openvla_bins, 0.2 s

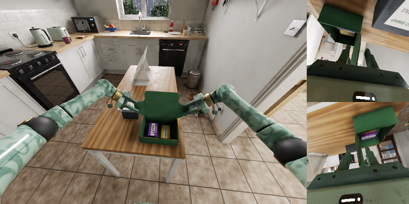R 183 49 597, -76 43 49, -10 67 -74, 44. L -97 33 617, 76 52 39, 7 -67 74, 44. Base. Camera 595, 0 -73 -68

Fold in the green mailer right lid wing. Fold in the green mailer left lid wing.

123 131 131 128 128 128 103 133 131 131 128 128 128 102 128 128 128
